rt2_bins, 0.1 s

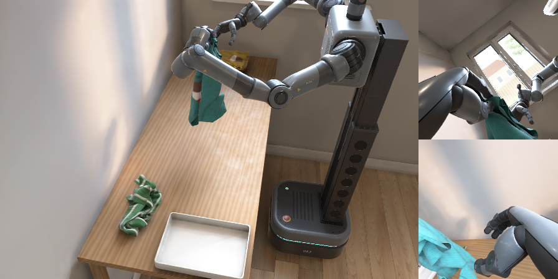R 576 -40 412, 2 88 -47, 100 -3 -1, 52, tips 17 13 123, 27 81 124, 6 82 124, -16 82 121. L 601 208 540, -13 -86 -50, 8 49 -87, 0, tips 18 -47 120, 25 -62 125, 6 -58 124, -13 -53 121. Base. Camera 393 1519 1208, 12 -74 -66, -99 -16 1

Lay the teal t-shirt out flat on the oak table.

0 129 137 128 130 127 129 139 128 133 127 128 125 128 128 126 128 128 127 128 128 128 128 128 128 128 255 128 128 128 128 128 128 128 128 128 128 128 128 128 128 128
